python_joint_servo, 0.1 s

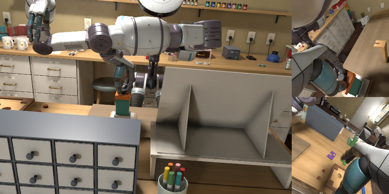R joints 31 77 56 123 89 -106 23, 478 -532 327, 0 0 -100, 100 0 0, 119, tips 21 -13 152, 30 130 154, 6 130 155. L joints 141 3 -98 78 130 -114 -137, 637 -133 161, -1 -1 -100, 82 -57 0, 18, tips 22 -39 153, 33 -80 154, 8 -75 153. Torso joints 280. Base. Camera 1611 -32 554, -92 0 -40, -3 100 8
right.servo_j([0.533, 1.349, 0.984, 2.142, 1.555, -1.850, 0.399])
right.gripper.move(0.119)
right.move_thumb(0.021, -0.013, 0.152)
right.move_index(0.030, 0.130, 0.154)
right.move_middle(0.006, 0.130, 0.155)
left.servo_j([2.454, 0.049, -1.704, 1.364, 2.277, -1.993, -2.388])
left.gripper.move(0.018)
left.move_thumb(0.022, -0.039, 0.153)
left.move_index(0.033, -0.080, 0.154)
left.move_middle(0.008, -0.075, 0.153)
torso.move(0.280)
base.move(0.000, 0.000, 0.000)

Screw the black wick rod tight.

right.servo_j([0.533, 1.348, 0.983, 2.144, 1.554, -1.849, 0.399])
left.servo_j([2.463, 0.049, -1.717, 1.370, 2.279, -1.985, -2.389])
left.gripper.move(0.019)
left.move_thumb(0.022, -0.039, 0.152)
left.move_index(0.033, -0.081, 0.154)
left.move_middle(0.009, -0.076, 0.153)
